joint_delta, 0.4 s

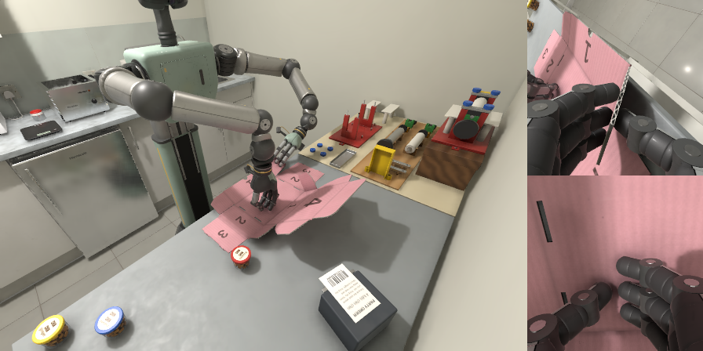R joints 96 10 -114 77 -71 9 69, 572 -63 21, 0 -4 -100, 3 100 -4, 4, tips 0 -12 145, 23 10 147, 0 10 147, -23 11 147. L joints 63 66 -87 103 -40 36 68, 453 159 49, -8 -85 -52, -50 48 -72, 0, tips 0 7 141, 23 -5 143, 0 -9 145, -23 -13 147. Torso joints 739. Base. Camera 1010 -502 613, -56 58 -59, 74 68 -4

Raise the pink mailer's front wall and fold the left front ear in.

R489492492490507496496510t500500500i500512505m500510504r500509504 L473499535490504491677500t500489495i500499501m500508497r500516492 T499 B500500500
